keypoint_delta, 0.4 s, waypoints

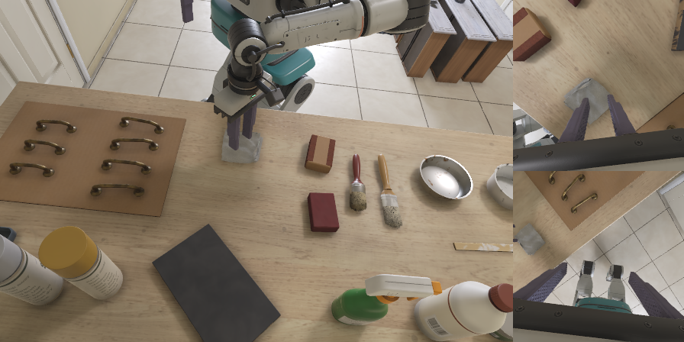R -169 416 750, 0 100 0, -65 0 76, 128. L 11 592 488, 0 100 -1, -64 -1 -77, 38. Camera 666, 7 83 55, 100 -8 0

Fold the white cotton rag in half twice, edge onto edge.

R500500500 L501480512531500492473500508
